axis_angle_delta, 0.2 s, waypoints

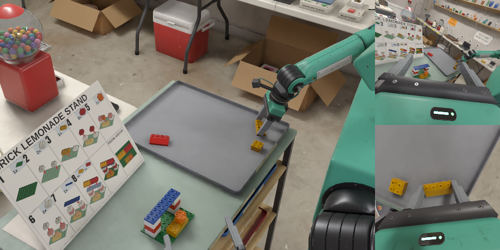R 423 -359 27, 33 16 -93, 44 -90 0, 62. L 326 340 328, 63 -77 -7, -75 -63 21, 110. Camera 118 803 1029, 34 -68 -65, -89 -46 1

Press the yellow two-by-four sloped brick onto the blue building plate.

right position: -0.1 0.0 0.0; rotation: 0.19 0.98 0.00 0.1; gripper: 5.2
left position: 0.0 0.0 0.0; rotation: -0.28 -0.96 0.02 0.1
